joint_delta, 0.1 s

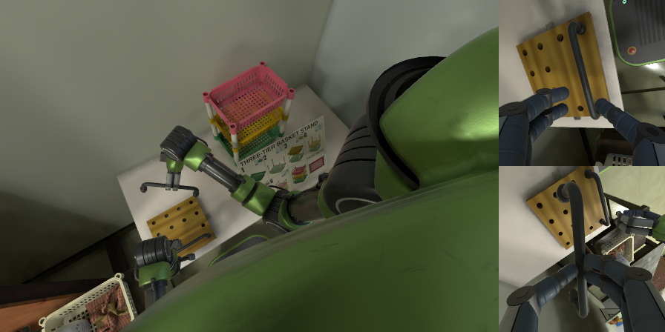R joints -28 5 107 -1 -86 -121, 450 60 295, -22 49 -84, -87 30 40, 7, tips 0 -13 145, 12 11 146, -12 10 146. L joints -16 -31 116 -2 -104 -5, 263 169 145, 33 -12 -94, -87 34 -35, 32, tips 0 25 145, 12 -24 146, -12 -24 147. Torso joints 766. Base. Camera 83 -31 1029, 35 -22 -91, -52 -85 0

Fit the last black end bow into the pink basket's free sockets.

R571518554531447503493t500504499i500498499m500495498 L474529462562490645500t500500500i500500500m500500500 B500500500
